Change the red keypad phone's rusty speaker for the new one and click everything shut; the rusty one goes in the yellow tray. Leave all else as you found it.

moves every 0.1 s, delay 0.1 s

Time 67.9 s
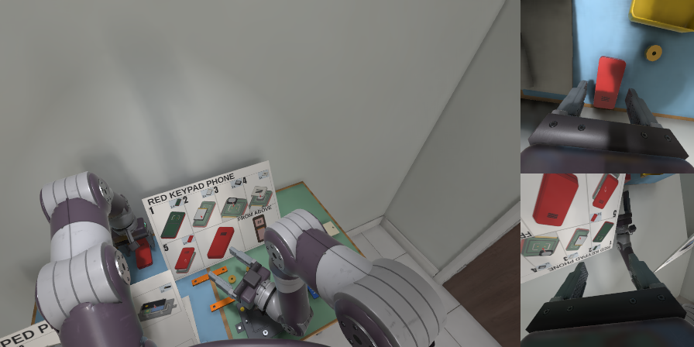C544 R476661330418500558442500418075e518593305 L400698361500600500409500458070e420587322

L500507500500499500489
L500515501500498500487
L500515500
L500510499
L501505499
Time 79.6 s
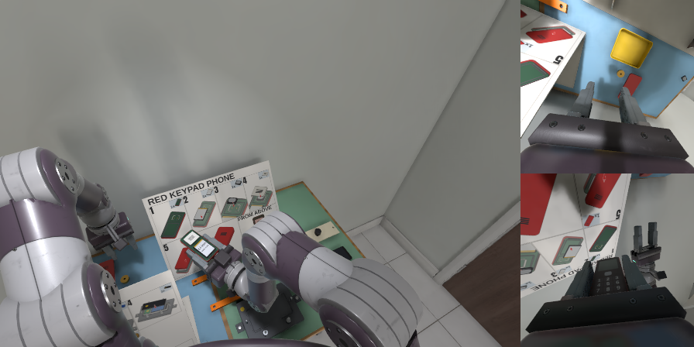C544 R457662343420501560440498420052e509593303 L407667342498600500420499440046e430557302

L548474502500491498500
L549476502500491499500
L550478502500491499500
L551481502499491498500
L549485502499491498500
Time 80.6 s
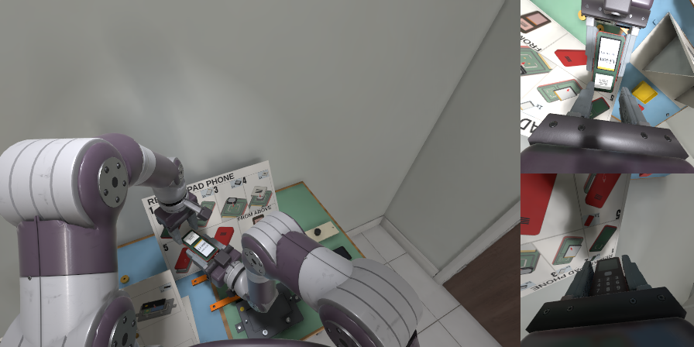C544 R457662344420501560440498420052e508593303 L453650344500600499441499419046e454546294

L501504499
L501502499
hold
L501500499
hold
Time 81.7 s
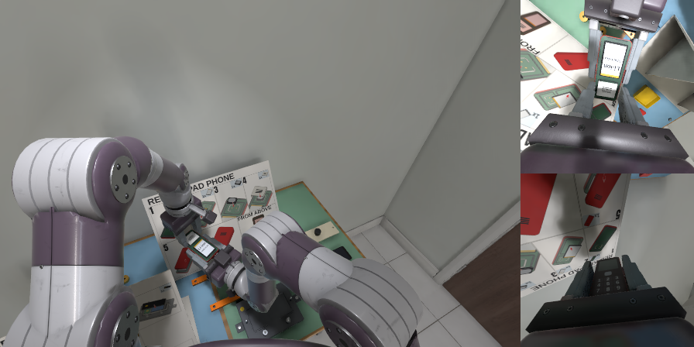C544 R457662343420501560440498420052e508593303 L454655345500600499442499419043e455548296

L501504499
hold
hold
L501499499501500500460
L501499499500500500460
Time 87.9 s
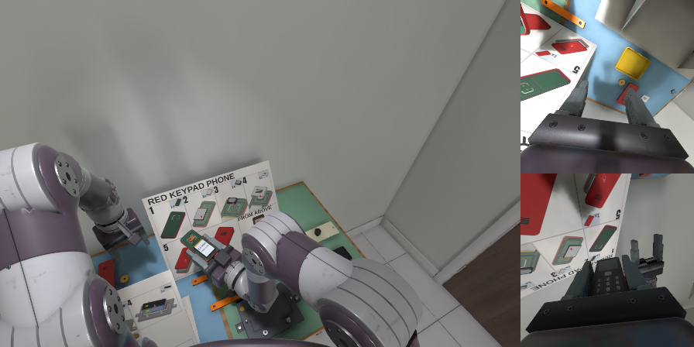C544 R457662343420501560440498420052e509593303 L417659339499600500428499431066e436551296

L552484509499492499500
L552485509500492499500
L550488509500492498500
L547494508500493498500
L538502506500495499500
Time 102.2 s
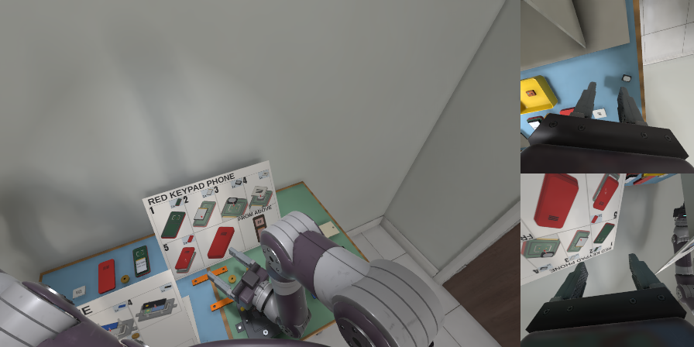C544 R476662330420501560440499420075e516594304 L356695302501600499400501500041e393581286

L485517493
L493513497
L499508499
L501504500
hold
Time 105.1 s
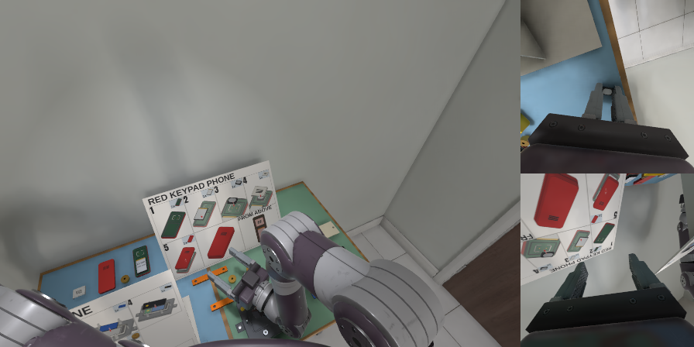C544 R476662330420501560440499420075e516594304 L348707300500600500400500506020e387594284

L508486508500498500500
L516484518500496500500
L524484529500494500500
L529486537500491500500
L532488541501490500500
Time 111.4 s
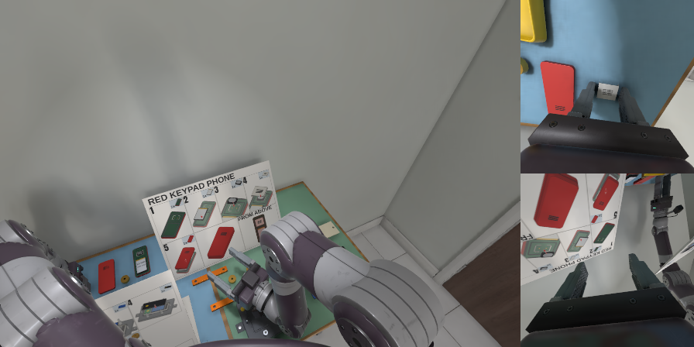C544 R476662330420501560440499420075e516594304 L359707328500600500410500457045e395596301

hold
L501499499500500500497
hold
L501499499500500500497
hold
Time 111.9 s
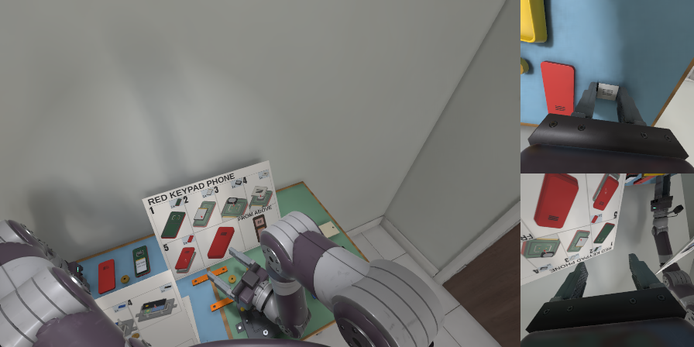C544 R476662330420501560440499420075e516594304 L359707328500600500410500457035e395596301

L501498499500500501497
hold
hold
hold
L500495499500500500490
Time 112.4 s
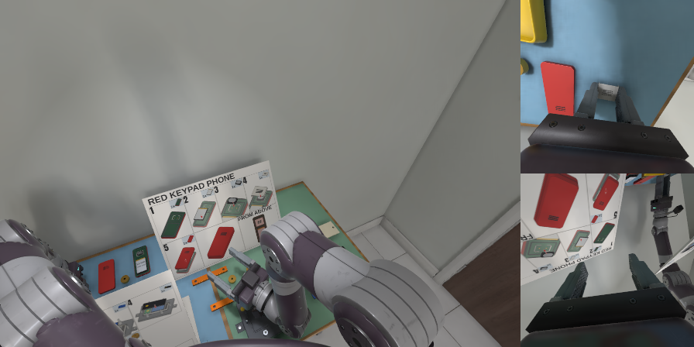C544 R476662330420501560440499420075e516594304 L359707328499600500410499457034e395596302

L502491500500500500490
L508485506501500500490
L516482513
L525482521
L533484528
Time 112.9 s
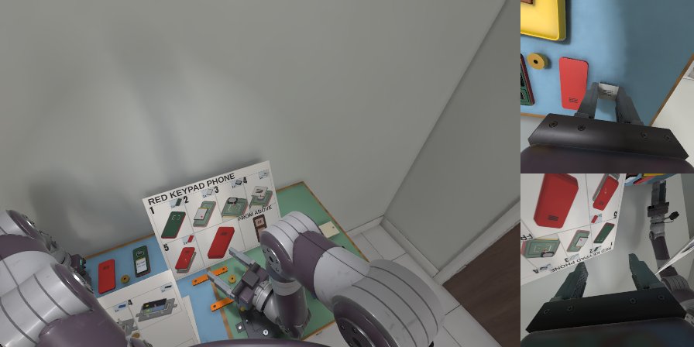C544 R476662330420501560440499420075e516594304 L364701333499600501410499457033e398591303

L537487531
L538490532
L538493532
L538496532
L536501531501500500500
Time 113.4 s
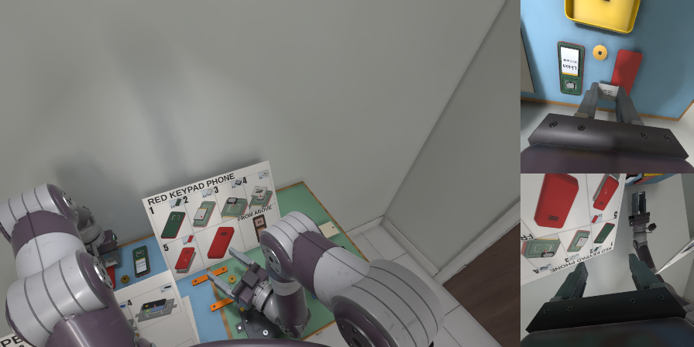C544 R476662330420501560440499420075e516594304 L383696349499600500410499457033e410585312

L532506528
L524512520
L516516512
L508514505
L503508501
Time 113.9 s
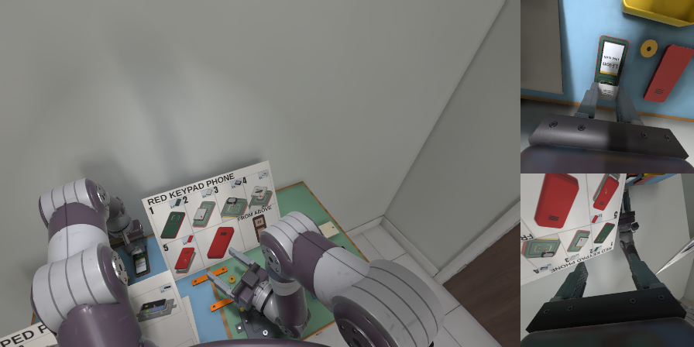C544 R475662330420501560440499420075e516593303 L396701361499600500410499457033e418590321

L501503499501500500500
L501501499
hold
hold
hold
L500500499500500499500
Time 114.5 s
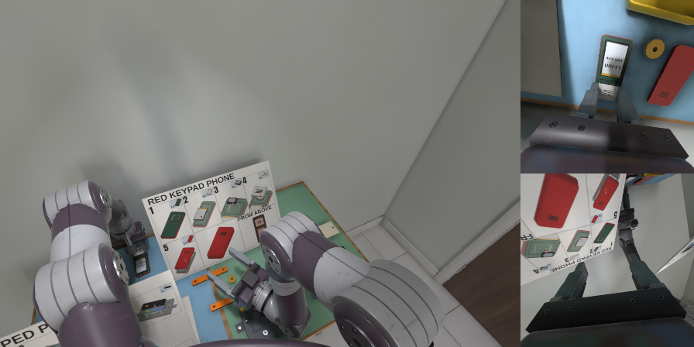C544 R476662330420501560440499420075e516594303 L396704361499600501410500457033e418592321

L501501499500500498500
L501502499
L501502498
L501502499
L501502499
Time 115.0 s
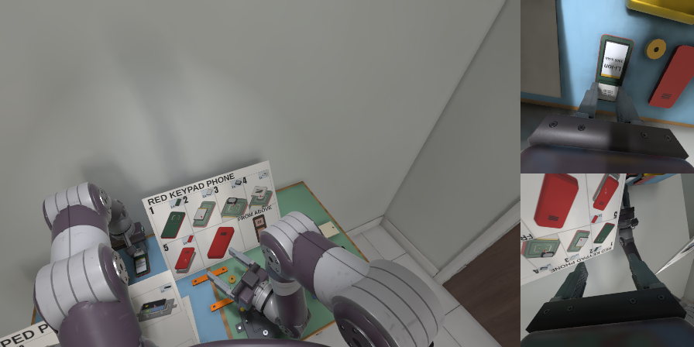C544 R476662330420501560440499420075e516594303 L396705361501600501410501457033e418593321

L501503499
L501503499
L501505499500499500500
L501506499
hold
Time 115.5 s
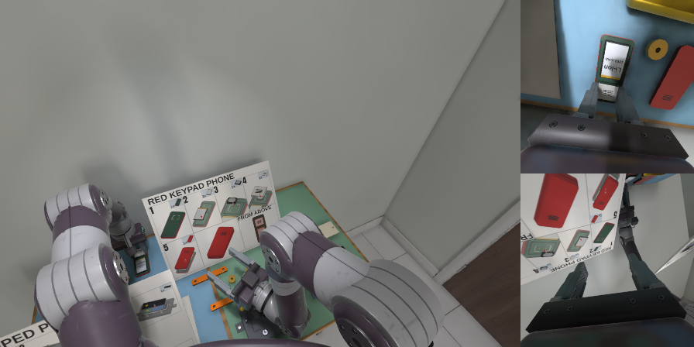C544 R475662330420501560440499420075e516594304 L396706362501600502410502457033e417595322

hold
L501503499
L501499499
L501497499
L501496499
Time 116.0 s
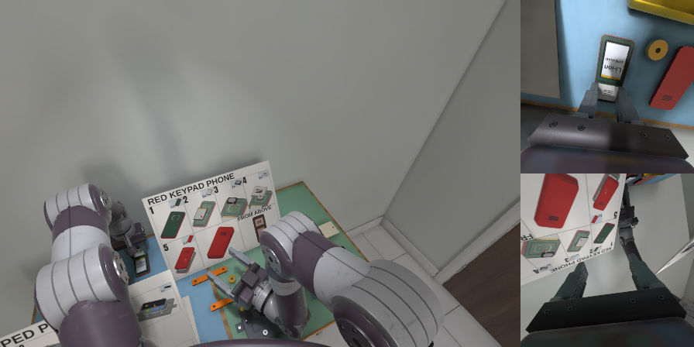C544 R475662330420501560440499420075e516594304 L396705361501600501410502456033e417594322

hold
hold
L501498499
hold
hold
L501500499
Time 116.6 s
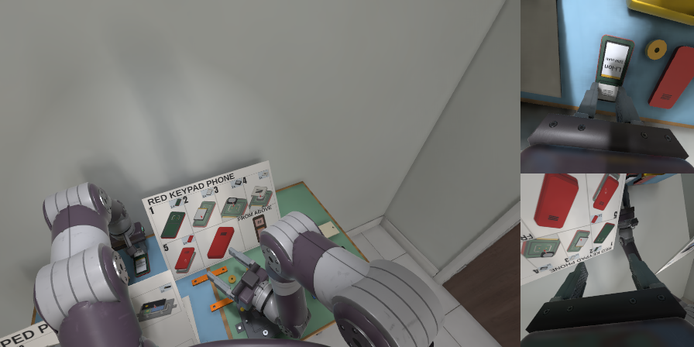C544 R476662330420501560440499420075e516593303 L396705361501600501410502456033e418593321

L501502499
hold
L501499499500500500510
L501499499500500500509
hold
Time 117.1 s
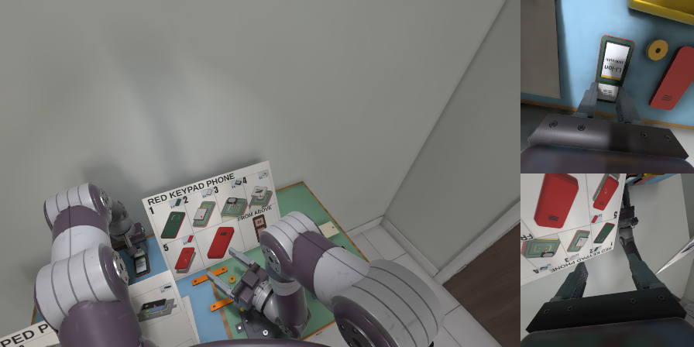C544 R476662330420501560440499420075e516593303 L396705361501600501410502456043e418594322

hold
L500498499
L500495498500501501500
L501492498499501501500
L501493499
hold
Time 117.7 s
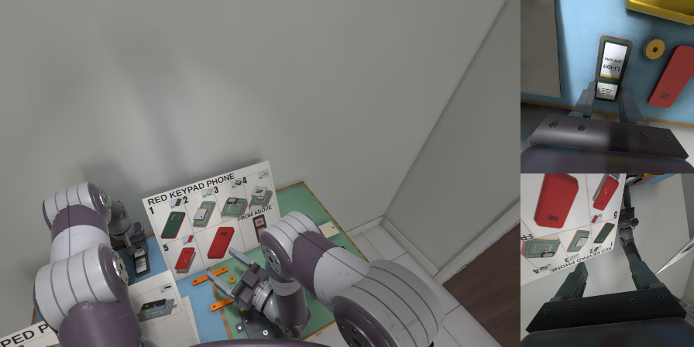C544 R476662330420501560440499420075e516594303 L396704361500600500410501457042e418593321

hold
L501499499
hold
hold
L501498499500500501476
L501499499
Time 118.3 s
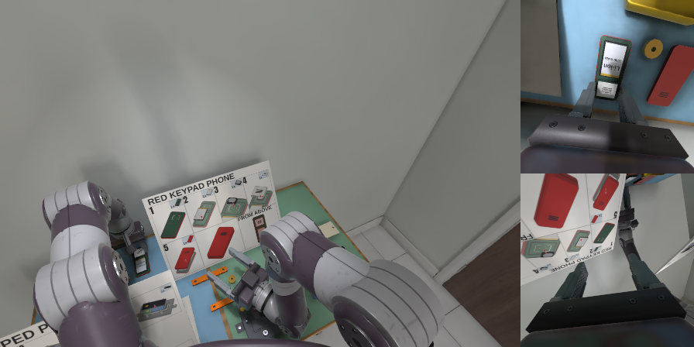C544 R476662330420501560440499420075e516594303 L396703361500600500410500457040e418593321

L502500499
L502502500
L501504500
L501504499
L501504499
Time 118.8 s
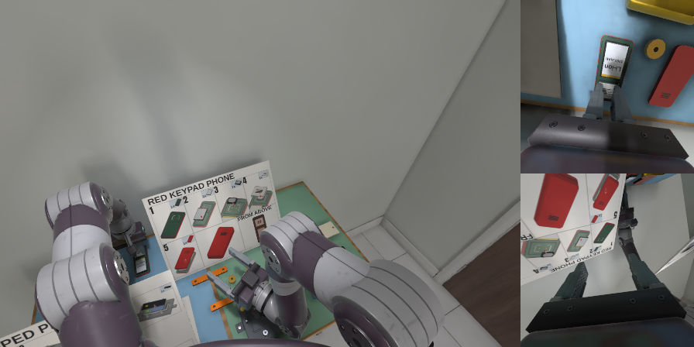C544 R475662330420501560440499420075e516594304 L396704361500600500410500457018e418594322

L501506499
hold
L501505499
L501502499
L501498499
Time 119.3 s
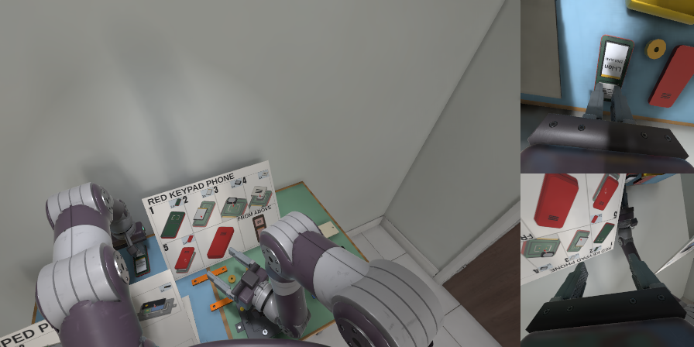C544 R475662330420501560440499420075e516594304 L396705362500600500410500457018e418594322

L501496499
hold
hold
L501498498
hold
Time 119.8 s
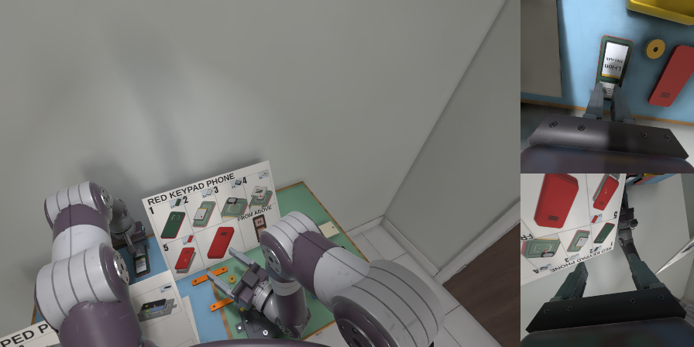C544 R476662330420501560440499420075e516593303 L397704361500600500410500457018e418593322

hold
L501499499500499500524
L501499499
L501502499
L500504499
hold
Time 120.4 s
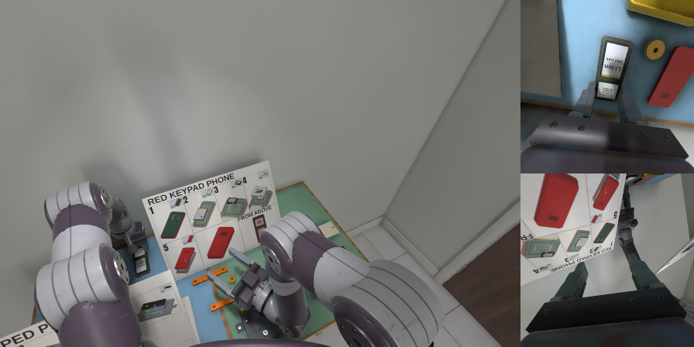C544 R476662330420501560440499420075e516593303 L397705361500600500410500456042e418593322

hold
L501499499500500500460
L501499499500500500460
L501499499500500500467
hold
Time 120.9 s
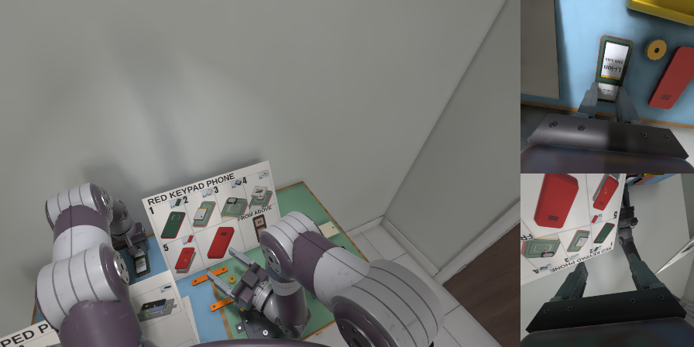C544 R476662330420501560440499420075e516593303 L396705361500600500410500456033e418594322

hold
L501498500
L501496500
L501496499
hold
L501497499
hold
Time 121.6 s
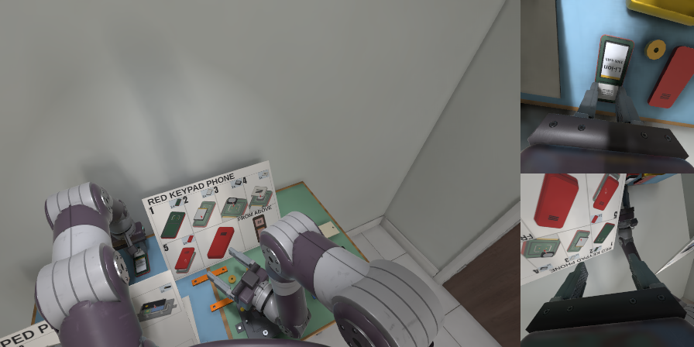C544 R476662330420501560440499420075e516593303 L396705361500600500410500456033e418594322

hold
L501499499
hold
L501500499
L501502499
hold
L501500499500500501510
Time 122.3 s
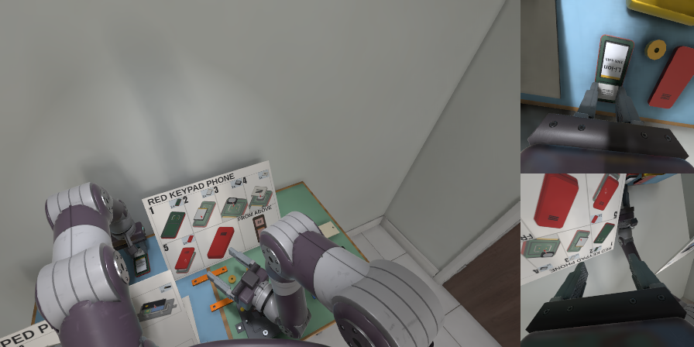C544 R476662330420501560440499420075e516594303 L396705361500600500410500456033e418594322

L501500499500500500509
hold
hold
L501497499
L501493499
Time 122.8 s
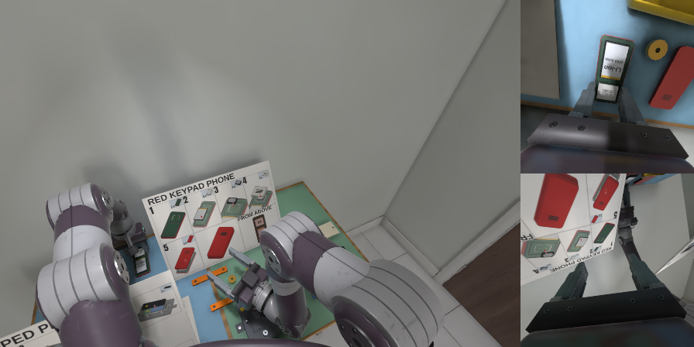C544 R476662330420501560440499420075e516594303 L396706361500600500410500456042e418595322

L500488498500500501527
L494484492
L486483484
L476485476500501500500
L469489469
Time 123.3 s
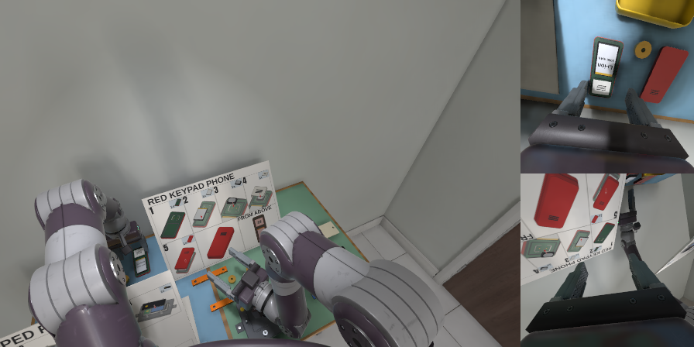C544 R475662330420501560440499420075e516594303 L393700358499600500410499456069e417589319

L468495467
L470500470500500500500
L477507476
L485512483
L493511491
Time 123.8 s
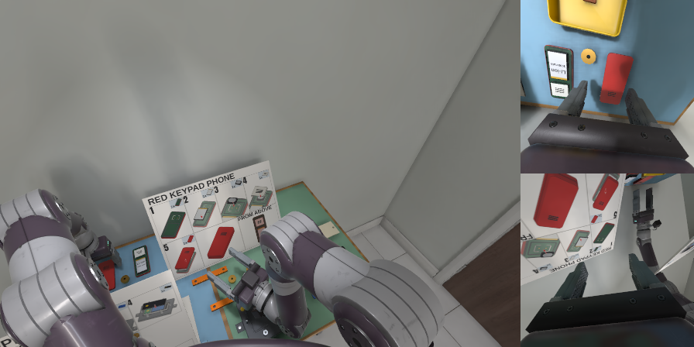C544 R476662330420501560440499420075e516594304 L377699343500600500410500457069e407587310

L498506497
L501503499
hold
hold
hold
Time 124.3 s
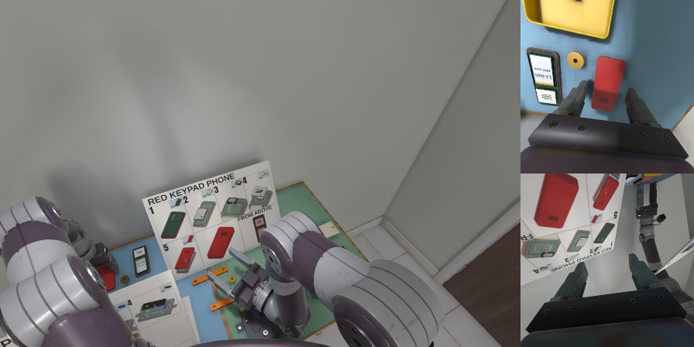C544 R476662330420501560440499420075e516594304 L375703341500600500410500457069e405590309

L502503500500500500497
L502507501500500500496
L502509501
L501508500500500500497
L501504499
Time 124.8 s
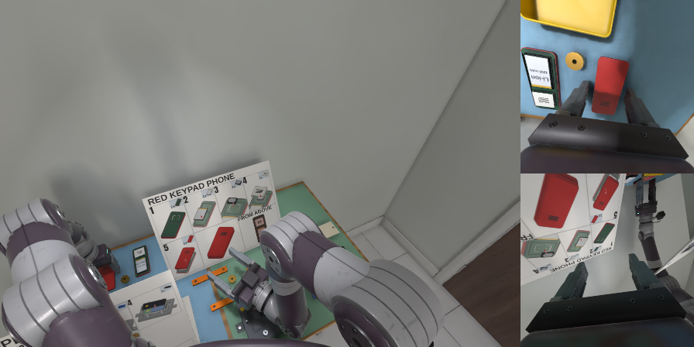C544 R476662330420501560440499420075e516594304 L375706341500600500410500457062e404593310

L501501499501500500497
hold
L501499499500500500497
hold
L501498499500500500497
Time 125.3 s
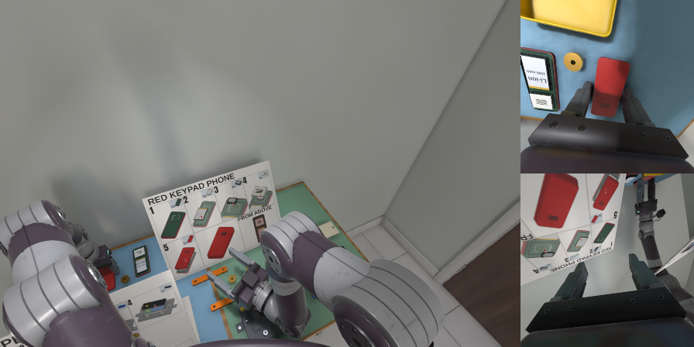C544 R476662330420501560440499420075e516594304 L375707342500600500410500457056e404594311

hold
L501499499500500500497
L501499499
L501499499500500500497
hold
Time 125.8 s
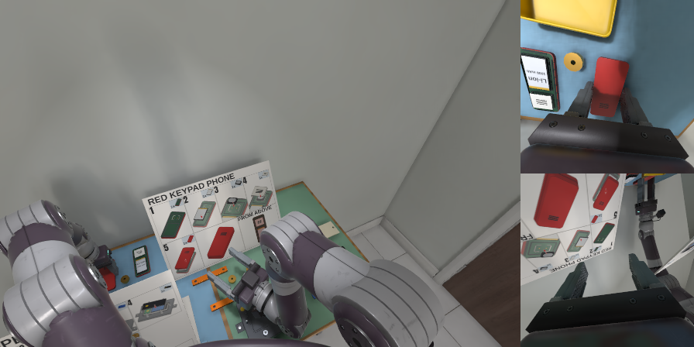C544 R476662330420501560440499420075e516594304 L375707341500600500410500457049e404594311

hold
hold
L501494499500500501490
L502490500500500501490
L506485501500500500490
L511480504
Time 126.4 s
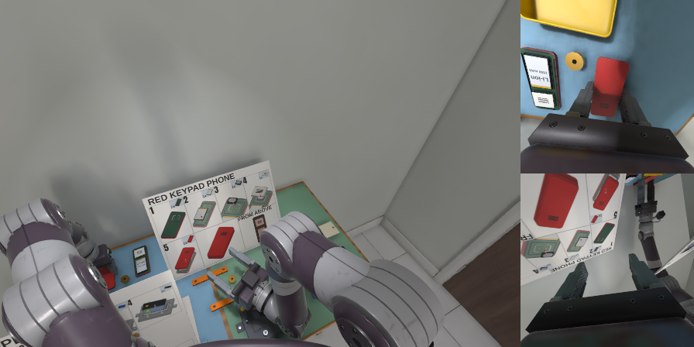C544 R476662330420501560440499420075e516594304 L376705342499600500410500457048e405592310

L521480509
L530483514500499500500
L533490516
L532498515
L524506511
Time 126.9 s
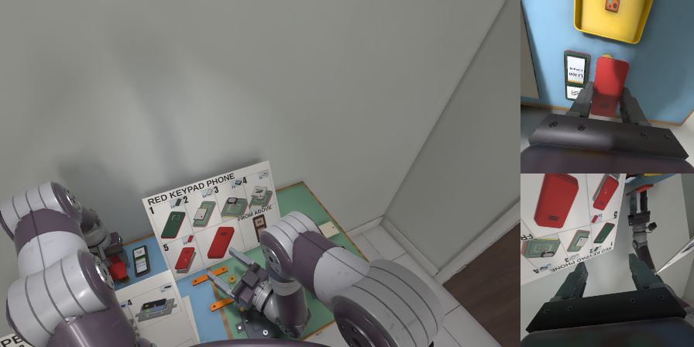C544 R476662330420501560440499420075e516594304 L387697347499600500410499456048e413584313

L516511507
L508511503
L503507500
L501503499
hold
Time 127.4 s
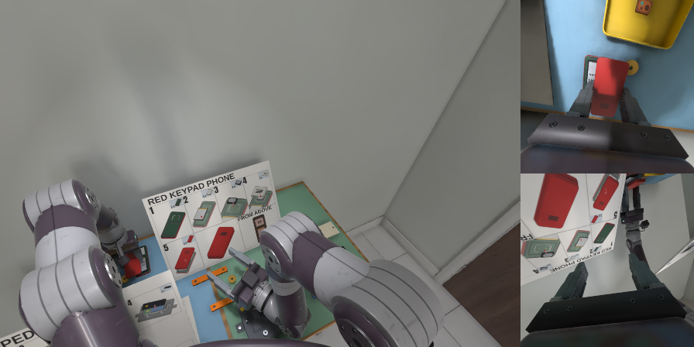C544 R476662330420501560440499420075e516593303 L395702351500600500410500456048e416587317

L501499499
hold
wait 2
L506500504500500501500
L511501508
L512501508
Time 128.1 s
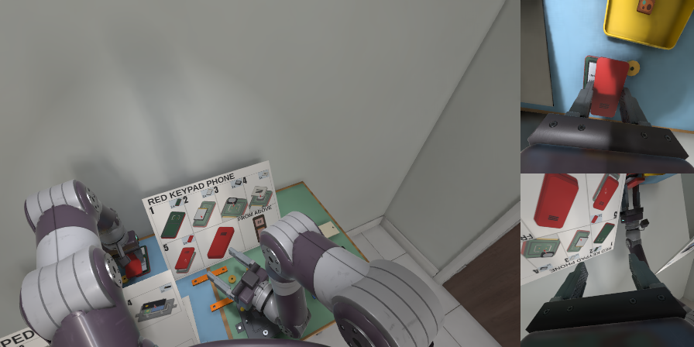C544 R476662330420501560440499420075e516594304 L396703352499600500410499456048e417588318

L510502506
L505503503
L502503500
L501503499
L501503499
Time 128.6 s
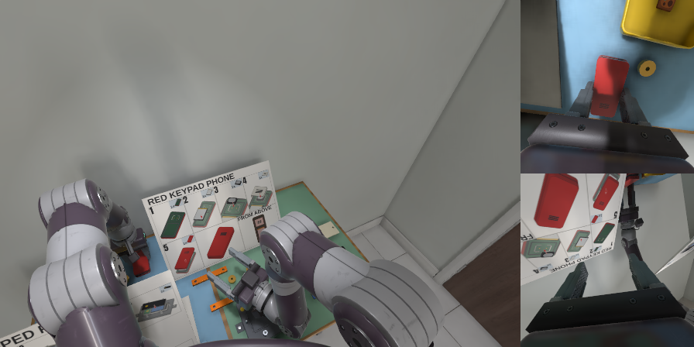C544 R476662330420501560440499420075e516594303 L399704354499600500410499456048e419590320

L501504500
L501506499
L501509499
L501510499
hold
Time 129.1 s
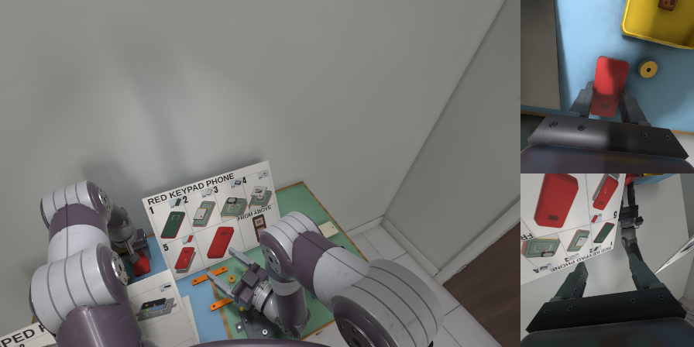C544 R475662331420501560440499420075e515594304 L399706355499600500410499456048e418591321

hold
L501505499
L501500499
L501497499
L501496499
